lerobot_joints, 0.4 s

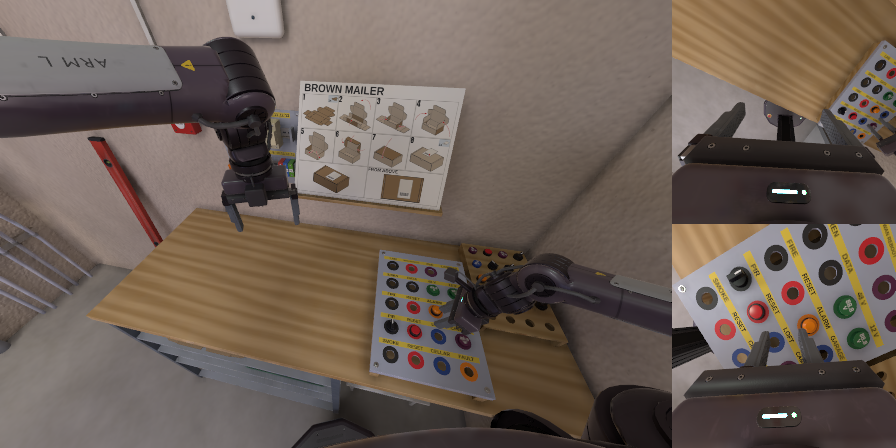R joints 63 98 -93 123 -45 -5 -116, 348 -350 127, 22 23 -95, 72 -70 0, 40. L joints 132 13 -120 86 -75 41 157, 513 65 401, 0 0 -100, 0 -100 0, 110. Torso joints 868. Base. Camera 136 -17 734, 71 -13 -69, -18 -98 0
{"right_j1.pos": 63.3, "right_j2.pos": 97.6, "right_j3.pos": -93.0, "right_j4.pos": 123.3, "right_j5.pos": -45.5, "right_j6.pos": -4.8, "right_j7.pos": -116.0, "right_grip.pos": 37, "left_j1.pos": 131.5, "left_j2.pos": 13.3, "left_j3.pos": -119.6, "left_j4.pos": 85.8, "left_j5.pos": -75.5, "left_j6.pos": 41.3, "left_j7.pos": 157.0, "left_grip.pos": 100, "t1.pos": 868.5, "forward.pos": 0.0, "left.pos": 0.0, "turn_left.pos": 0.0}

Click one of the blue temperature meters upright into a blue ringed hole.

{"right_j1.pos": 62.6, "right_j2.pos": 101.2, "right_j3.pos": -91.8, "right_j4.pos": 118.9, "right_j5.pos": -45.2, "right_j6.pos": -4.6, "right_j7.pos": -105.6, "right_grip.pos": 37, "left_j1.pos": 131.5, "left_j2.pos": 13.4, "left_j3.pos": -119.7, "left_j4.pos": 85.7, "left_j5.pos": -75.5, "left_j6.pos": 41.3, "left_j7.pos": 157.0, "left_grip.pos": 100, "t1.pos": 868.4, "forward.pos": -0.1, "left.pos": 0.0, "turn_left.pos": 0.0}
